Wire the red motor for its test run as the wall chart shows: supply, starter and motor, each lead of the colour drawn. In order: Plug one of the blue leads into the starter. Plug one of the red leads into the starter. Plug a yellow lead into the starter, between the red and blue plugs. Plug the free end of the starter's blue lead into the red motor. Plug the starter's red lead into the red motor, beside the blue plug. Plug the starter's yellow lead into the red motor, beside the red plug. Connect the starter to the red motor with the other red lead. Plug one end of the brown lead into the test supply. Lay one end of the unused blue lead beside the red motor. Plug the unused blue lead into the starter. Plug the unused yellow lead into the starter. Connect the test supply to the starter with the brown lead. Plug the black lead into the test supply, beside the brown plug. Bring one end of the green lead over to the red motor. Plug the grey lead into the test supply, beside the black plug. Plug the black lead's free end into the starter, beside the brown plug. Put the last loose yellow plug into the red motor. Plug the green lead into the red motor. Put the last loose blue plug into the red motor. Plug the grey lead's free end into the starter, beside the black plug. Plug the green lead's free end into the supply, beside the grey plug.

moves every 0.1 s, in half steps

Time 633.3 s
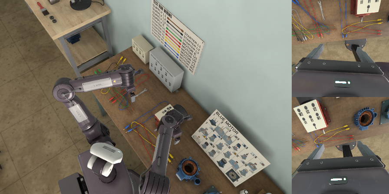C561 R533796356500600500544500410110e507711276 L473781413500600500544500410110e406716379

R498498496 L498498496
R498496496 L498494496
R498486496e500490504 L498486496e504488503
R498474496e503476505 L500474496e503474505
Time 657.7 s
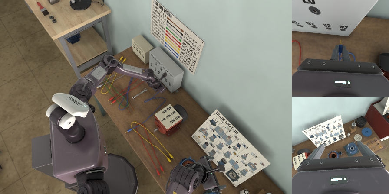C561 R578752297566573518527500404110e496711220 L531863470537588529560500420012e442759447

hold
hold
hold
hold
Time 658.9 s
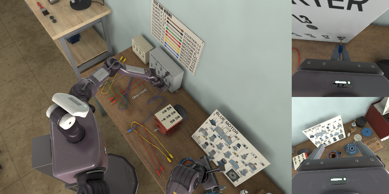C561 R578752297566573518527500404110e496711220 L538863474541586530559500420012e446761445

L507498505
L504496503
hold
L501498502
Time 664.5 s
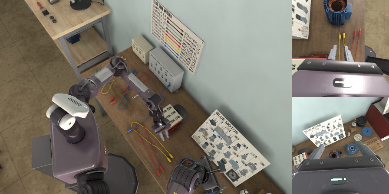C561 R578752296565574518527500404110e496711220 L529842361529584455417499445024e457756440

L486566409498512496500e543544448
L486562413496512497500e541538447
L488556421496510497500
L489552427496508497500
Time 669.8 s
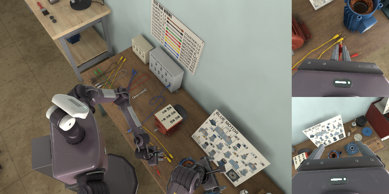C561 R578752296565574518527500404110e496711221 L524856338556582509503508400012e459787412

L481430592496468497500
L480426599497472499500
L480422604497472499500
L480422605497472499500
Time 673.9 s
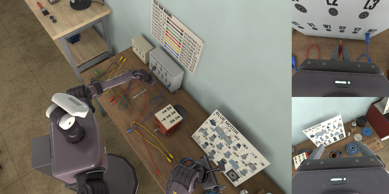C561 R577752297565574518527500404110e496711221 L518863488547582534560500420012e418794426

L503496501
L509496505502500499500
L516496510
L520496513
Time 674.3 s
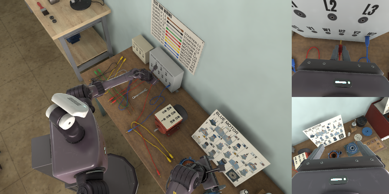C561 R577752297565574518527500404110e496711221 L521862490547581535559500420012e421794427

L519496511499500498500
L513498509
L511498508
L511496508
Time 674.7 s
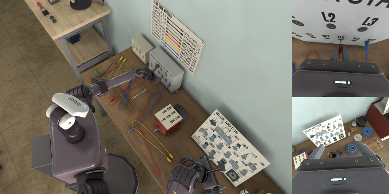C561 R577752297565574518527500404110e496711220 L525863493547581534559499420012e426792427

L507496505
L504496503
L503496501
hold
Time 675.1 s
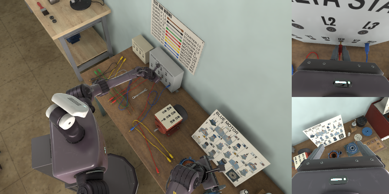C561 R577752297565573518527500404110e496711220 L526863493547581534560499420012e428792428

hold
L510496506
L518496514
L524498517
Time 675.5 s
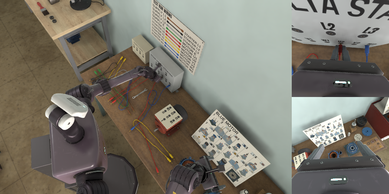C561 R577752297565573518527500404110e496711221 L527863495547582534559500420012e431791428

L524498517
L520498514
hold
hold
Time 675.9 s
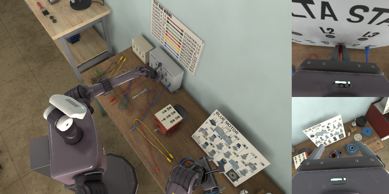C561 R577752296565573519527500404110e496711221 L528863495546582534559500420012e435789429

hold
L511498508
L504496505
L500496500
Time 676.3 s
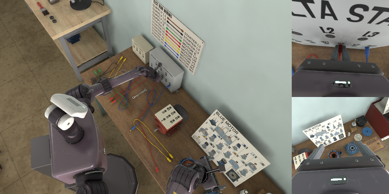C561 R578752297565574518527500404110e497711221 L528863495546582534560500420012e433790429

L496496495
hold
hold
hold
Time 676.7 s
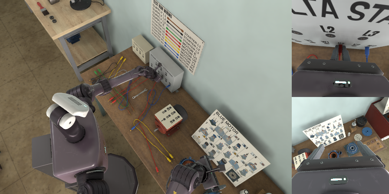C561 R577752297565574518527500404110e496711220 L528863495547581534560499420012e431791428

hold
L497496495502500499514
hold
hold
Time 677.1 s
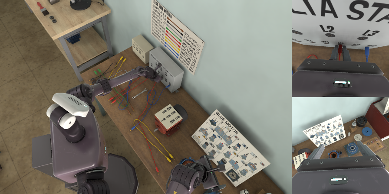C561 R577752297565574518527500404110e496711220 L528863495547581535560500420021e431791428

hold
hold
L494494496
L488488493
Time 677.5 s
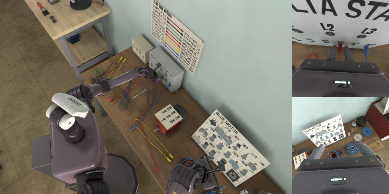C561 R577752297565574518527500404110e496711220 L527862494547581535560500420026e430791428

L480478486
L474470475500502500500
L479462461500504500500
L488458448500506500500e465506497
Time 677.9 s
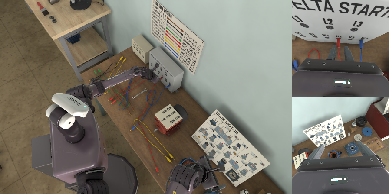C561 R577752297565574518527500404110e496711220 L523855488548581534558500419026e421793427

L507458432500510500500e477506494
L524460417500514500500e492508488
L536462405500516500500
R499500498 L544462398500518500500
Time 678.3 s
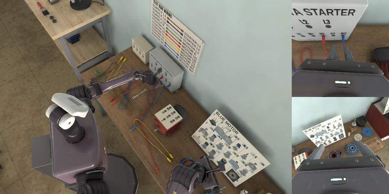C561 R577752297565574518527500404110e496711221 L529846469551581529549500413026e417795425

L547462397500520500500
L547460397501520497500
L546462395501520497500
L547462397501518497500
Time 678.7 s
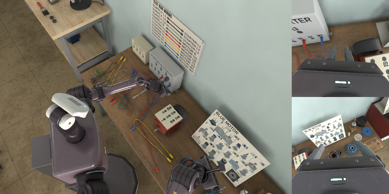C561 R577752297565574518527500404110e496711221 L540838446556580522535500406026e421798420

R497500499 L548462398503518496500
L547462397503520496500
L545462396503520496500
L540468396502520499500
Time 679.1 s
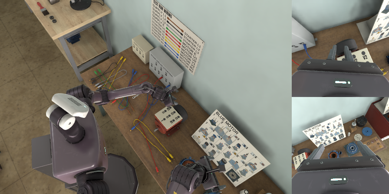C561 R578752297565574518527500404110e496711221 L550830422561578515521502402026e429799416

L531480396503524501500
L519492393502530504500e536500482
L501508393501534506500e528504480
L487522391502538508500
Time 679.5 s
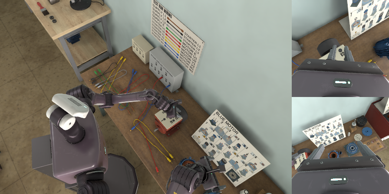C561 R578752297565574518527500404110e496711220 L553830399560580502497504400026e436800411

L478534388500544509500
L475538390500546509500
L474542397499542507500
L476546405497540504500
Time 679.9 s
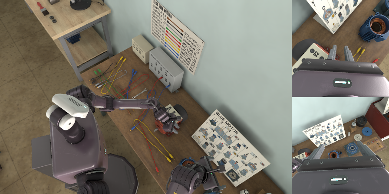C561 R578752297565574518527500404110e496711221 L548839374552584483465503407026e438802406

L478550419496534502500
L480552432496528502500
L483554442496524502500
L485556447497522499500
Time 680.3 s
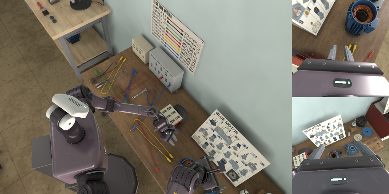C561 R578752297565574518527500404110e496711221 L545851359546584471445501416026e438803404

L486556449496522497500
L486556453497520499500
L487548460499516498500
L490540465498514496500
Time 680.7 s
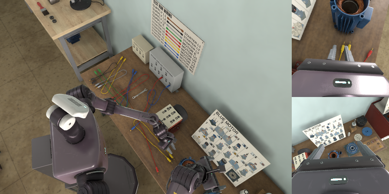C561 R578752297565574518527500404110e496711221 L543863349543583463434501425026e439803402

L490528476496510497500
L493516486497506499500
hold
hold
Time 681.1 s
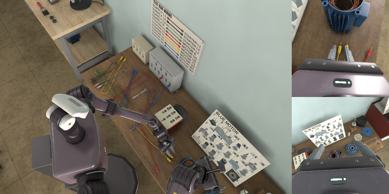C561 R578752297565574518527500404110e496711221 L542867346541582460431500428026e440803400

hold
hold
hold
L497500504
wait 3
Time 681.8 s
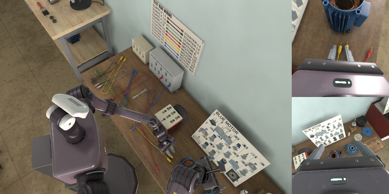C561 R578752297565574518527500404110e496711221 L542867346541582460431500428026e440803401

L499516503
L501536502
L503544501
L503542501502500499500
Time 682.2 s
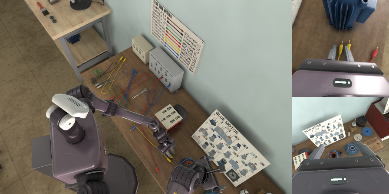C561 R578752297565574518527500404110e496711221 L543875347541582461431500428026e441803399

L500534500
L498524501500500500500
L498510501
hold
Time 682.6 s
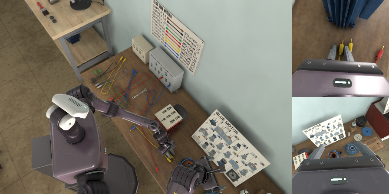C561 R578752297565574518527500404110e496711221 L543880346541582461431500428026e443803398

L498500501
hold
L498498501500500500474
hold
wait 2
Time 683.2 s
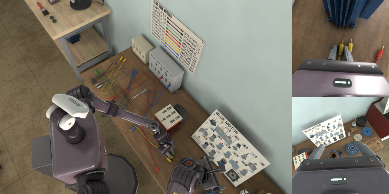C561 R578752297565574518527500404110e496711221 L543880346541582461431500428016e443803397

hold
hold
hold
L496492502
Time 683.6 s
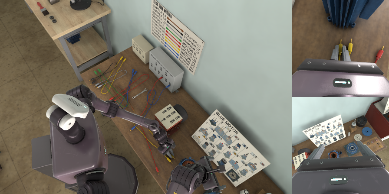C561 R578752297565574518527500404110e496711221 L543880346541582461431500428012e443803397

L497484504
L495470504500498500500
L489456505501494502500
L480438510502488504500
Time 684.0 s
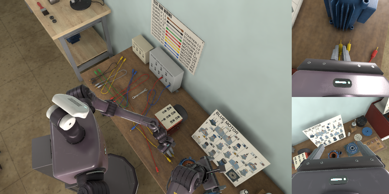C561 R578752297565574518527500404110e496711221 L542873347542583462433500426012e441803399

L472424511502480504500
L461412515500470504500
L451406518501462506500
L446402522503456505500
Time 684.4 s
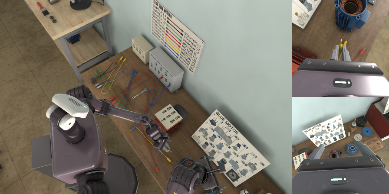C561 R577752297565574518527500404110e496711221 L533852351547585475454499411012e429806401

L445402525502454504500
L449408536502454504500
L456414551502452504500
L463424569502454504500
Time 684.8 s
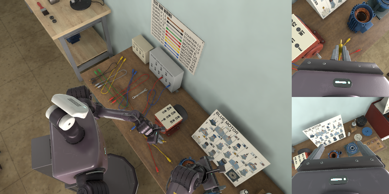C561 R577752296565574518527500404110e496711221 L522832360551586493488499401012e418808396

L467434587504456503500
L471440599503454501500
L474444606503454501500
L476450610503458501500
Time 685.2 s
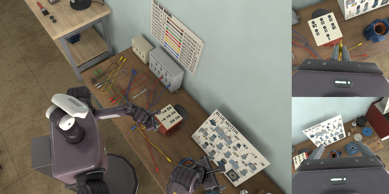C561 R577752297565574518527500404110e496711221 L517819382549586511521501402012e411809388

L480456610504462498500
L486472607505466496500
L491492605503472496500
L498514601503482496500
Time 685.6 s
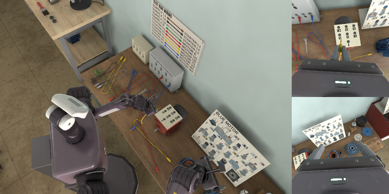C561 R578752297565574518527500404110e496711221 L514815405547585524543502410012e411809388

L504530594503488496500
L506542589501492497500
L507546586501494497500
L506548584501494497500
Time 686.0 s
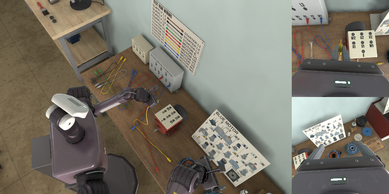C561 R578752297565574518527500404110e496711221 L516824425547584528549502413012e409808392

L506548584501494497500e500492540
L507548581501494497500e501490547
L507548581501494497500e504490545
L507548581501494497500e507490541
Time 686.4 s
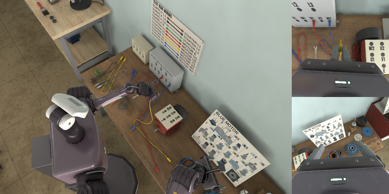C561 R577752297565574518527500404110e496711221 L518835443546583530553502415012e409807400

L507546581501494497500e510488539
L507546581500494496500e514488538
L507548579500496496500
L507548574501496497500
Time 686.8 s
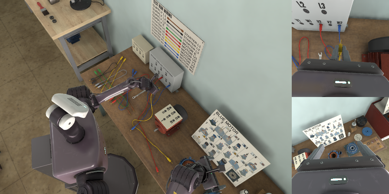C561 R577752297565574518527500404110e496711221 L520846461547582532556500417012e412804408

L509548569501494497500
L511548559
L511546550502498499500
L512542539502498499500
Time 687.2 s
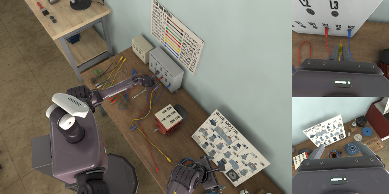C561 R577752297565574518527500404110e496711221 L523857475547581534559500419012e418802414

L511536530
L507524519
L503514510499498498500
L500506504
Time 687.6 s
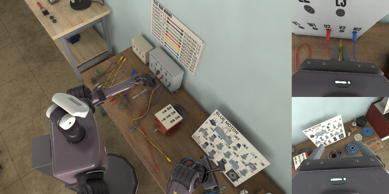C561 R577752297565574518527500404110e496711221 L525863479547581535560500420012e422800416

L499500498500500500500
hold
hold
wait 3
L498498496
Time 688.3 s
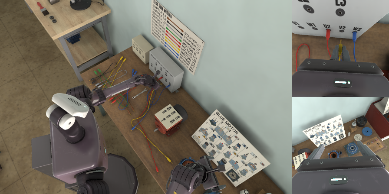C561 R577752297565574518527500404110e496711221 L525863479547581535559500420012e422800416

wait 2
L499498498
hold
L501498502
L504498505
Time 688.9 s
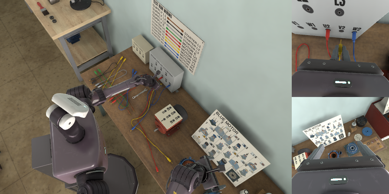C561 R577752297565574518527500404110e496711221 L525863479547581535559500420012e423800416

L511498508498500501500
L515498513
L519498515
L516498514
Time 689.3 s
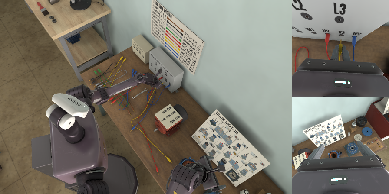C561 R577752297565574518527500404110e496711221 L528863481546582534559499420012e428799418

L512496512
L511496508
L510496506
L507498505
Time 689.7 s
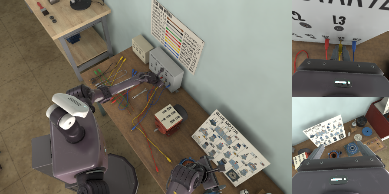C561 R577752297565574518527500404110e496711221 L532863484546582534559499420012e431797419

hold
hold
hold
L511498508500500500500
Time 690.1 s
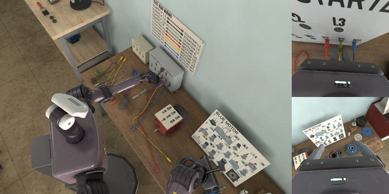C561 R577752297565573518527500404110e496711221 L532863484546582534560500420012e432797419

L518498514
L521498516
L524498517
L521498516
